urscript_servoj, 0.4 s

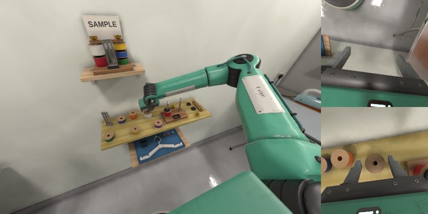R joints 108 34 -117 105 -110 60 78, 669 -149 64, 50 1 -87, 1 -100 0, 63. L joints 1 87 23 130 103 -110 41, 365 437 174, 0 0 -100, 0 100 0, 110. Torso joints 587. Base. Head -21 38. Camera 135 -30 510, 73 -29 -62, -36 -93 0
servoj([1.8930, 0.5976, -2.0464, 1.8286, -1.9195, 1.0525, 1.3585]) # right
rq_move(109) # right
servoj([0.0098, 1.5168, 0.4022, 2.2615, 1.7986, -1.9195, 0.7203]) # left
rq_move(0) # left
set_torso([0.587])
set_base([0.000, 0.000, 0.0000])
set_head([-0.3720, 0.6676])

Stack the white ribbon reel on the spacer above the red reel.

servoj([1.8831, 0.5964, -2.0496, 1.8261, -1.9329, 1.0458, 1.3641]) # right
servoj([0.0098, 1.5184, 0.4015, 2.2602, 1.7996, -1.9185, 0.7195]) # left
set_base([0.000, 0.000, 0.0005])
set_head([-0.3707, 0.6675])
